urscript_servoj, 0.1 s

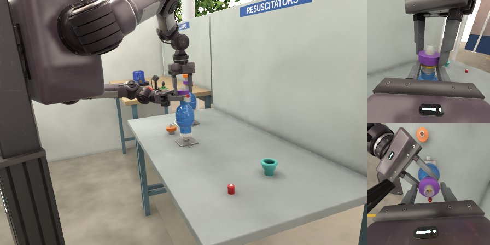R joints 112 -14 -131 53 -64 44 -90, 578 51 975, 0 -1 -100, 94 -34 0, 61. L joints 23 35 -32 84 -38 30 -150, 578 53 942, 37 -93 0, -93 -37 0, 39. Torso joints 722. Base. Camera -222 -836 1172, 64 72 -28, 73 -68 -6
servoj([1.9570, -0.2495, -2.2811, 0.9300, -1.1105, 0.7621, -1.5734]) # right
rq_move(114) # right
servoj([0.4091, 0.6171, -0.5559, 1.4623, -0.6656, 0.5165, -2.6172]) # left
rq_move(164) # left
set_torso([0.722])
set_base([0.000, 0.000, 0.0000])

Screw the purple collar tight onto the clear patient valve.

servoj([1.9562, -0.2483, -2.2784, 0.9310, -1.1095, 0.7573, -2.0175]) # right
servoj([0.4086, 0.6161, -0.5563, 1.4598, -0.6654, 0.5186, -2.6175]) # left
rq_move(186) # left
set_base([0.000, 0.000, 0.0002])
